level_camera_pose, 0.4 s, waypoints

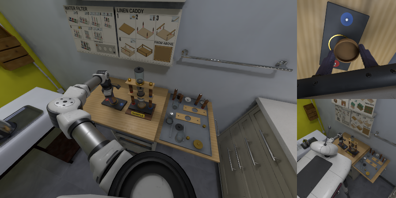R -297 594 554, 1 100 -1, 14 -1 -99, 57. Base. Head 4 47. Camera 674, 0 73 68, 100 0 0
R426648388501600499514499401057 B500500500 E500500

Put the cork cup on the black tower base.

R424653394500600500515500401052
